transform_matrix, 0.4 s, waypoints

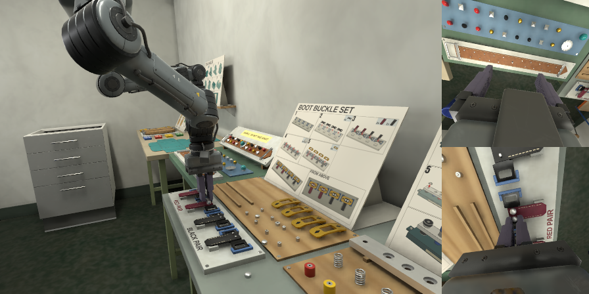R 218 -205 840, 0 -1 -100, -100 1 0, 11. L 350 303 1002, 0 0 -100, 0 -100 0, 94. Base. Camera 28 -943 1130, 31 93 -20, 94 -33 -7
right matrix: -0.013 -1.000 0.000 0.218 -1.000 0.013 -0.008 -0.205 0.008 -0.001 -1.000 0.840; gripper: 0.011
left matrix: 1.000 0.000 0.000 0.350 0.000 -1.000 0.000 0.303 0.000 0.000 -1.000 1.002; gripper: 0.094
base: 0.000 0.000 0.000

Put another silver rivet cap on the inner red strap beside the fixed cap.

right matrix: -0.012 -1.000 0.001 0.218 -1.000 0.012 -0.007 -0.204 0.007 -0.001 -1.000 0.838; gripper: 0.026
